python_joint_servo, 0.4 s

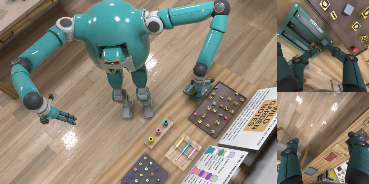R joints 98 55 -59 74 -84 110 132, 529 -228 339, 0 0 -100, 0 100 0, 126, tips 0 -75 146, 12 74 147, -12 74 147. L joints 34 110 -59 124 -93 52 33, 275 461 60, 4 2 -100, 100 2 4, 65, tips 0 21 145, 12 -104 128, -12 -19 146. Torso joints 485. Base. Camera 910 274 1361, -45 -11 -89, 0 99 -12
right.servo_j([1.712, 0.968, -1.024, 1.288, -1.471, 1.919, 2.300])
right.gripper.move(0.126)
right.move_thumb(0.000, -0.075, 0.146)
right.move_index(0.012, 0.074, 0.147)
right.move_middle(-0.012, 0.074, 0.147)
left.servo_j([0.601, 1.911, -1.031, 2.171, -1.630, 0.907, 0.577])
left.gripper.move(0.065)
left.move_thumb(0.000, 0.021, 0.145)
left.move_index(0.012, -0.104, 0.128)
left.move_middle(-0.012, -0.019, 0.146)
torso.move(0.485)
base.move(0.000, 0.000, 0.000)

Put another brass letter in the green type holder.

left.servo_j([0.771, 1.718, -1.041, 1.911, -1.546, 1.117, -0.376])
left.move_thumb(0.000, 0.021, 0.146)
left.move_index(0.012, -0.103, 0.128)
